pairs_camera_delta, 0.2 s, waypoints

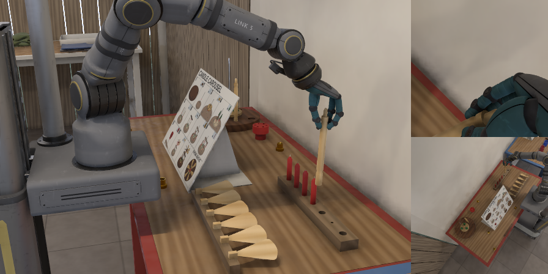R 269 -30 1079, 2 94 34, 97 -10 22, 7, tips 13 30 104, 21 49 105, 5 51 105. Base. Camera 594, -2 -94 -34

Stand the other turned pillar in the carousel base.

position x=-19 y=-45 z=+36 rotation rx=+0.2 ry=-0.1 rz=+0.2 grip=-7 thumb thumb_x=+2 thumb_y=+16 thumb_z=-6 index index_x=-2 index_y=-9 index_z=-3 middle middle_x=+0 middle_y=-8 middle_z=-4 | base forward=+0 left=+0 turn_left=+0.0
